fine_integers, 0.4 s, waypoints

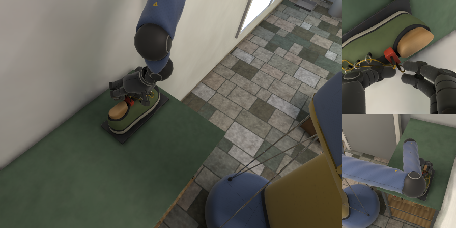R 747 -280 140, 52 -23 -82, 82 39 41, 11, tips 0 -18 158, 15 16 160, -15 16 160. Base. Camera 585 218 792, -2 -54 -84, -100 -4 5
74692,-28013,13972,14583,20808,1509,1123,0,-1765,15843,1517,1640,16014,-1517,1575,16013,0,0,0

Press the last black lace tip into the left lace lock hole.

74696,-28050,15090,14583,20807,1516,1087,0,-1750,15845,1517,1572,16021,-1517,1584,16054,-1,-1,-3
